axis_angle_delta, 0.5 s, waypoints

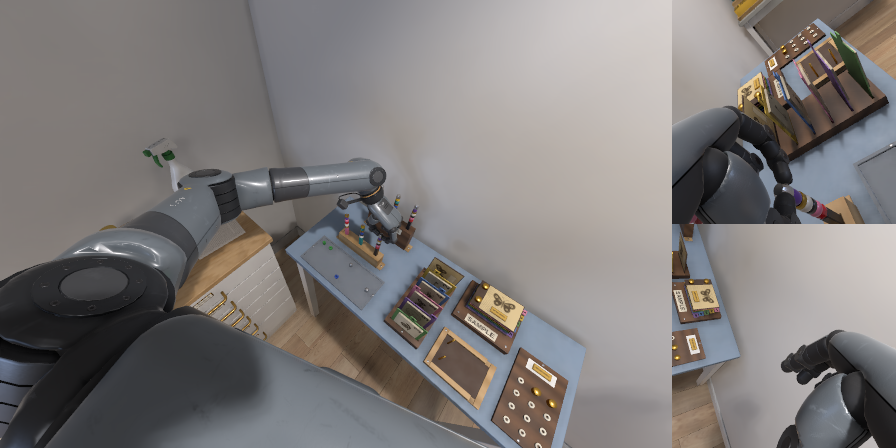R 253 -681 1362, -25 -12 -96, 93 24 -28, 96, tips 17 -13 122, 29 106 123, 6 107 125, -18 107 121. L 548 48 958, 1 0 -100, 23 97 0, 1, tips 19 -33 107, 25 -56 109, 6 -45 63, -14 -42 57. Base. Head 22 53. Camera 118 28 1558, 56 22 -80, 37 -93 0

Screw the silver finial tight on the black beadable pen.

right position: 0.1 0.0 0.0; thumb: 0.0 0.0 0.0; index: 0.0 0.0 0.0; middle: 0.0 0.0 0.0; ring: 0.0 0.0 0.0
left position: -0.1 -0.1 -0.1; rotation: 0.01 0.00 -1.00 26.9; gripper: 0.0; thumb: 0.2 -2.0 -1.1; index: -0.1 1.9 -1.3; middle: 0.0 0.0 0.1; ring: 0.0 0.0 0.0
base: 0.0 0.0 0.0
head: -0.1 0.0
